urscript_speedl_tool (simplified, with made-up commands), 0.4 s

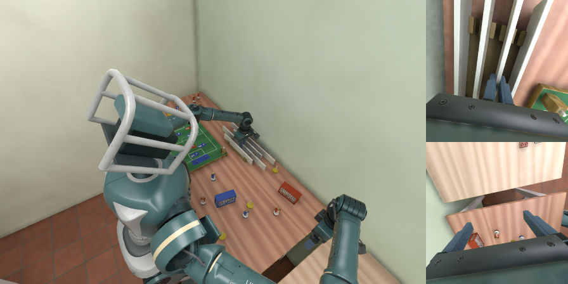R 380 716 245, 0 100 0, -83 0 -55, 110. L 193 888 841, 0 100 0, -83 0 -55, 7. Base. Camera 925, 1 72 70, 100 -1 0

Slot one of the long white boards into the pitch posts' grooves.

right: speedl(in_tool([0.000, 0.000, 0.000, 0.00, 0.00, 0.00]), a=5)
right: rq_move(0)
left: speedl(in_tool([0.000, 0.063, -0.002, -0.02, 0.00, 0.00]), a=5)
left: rq_move(254)
set_base([0.000, 0.000, 0.000])
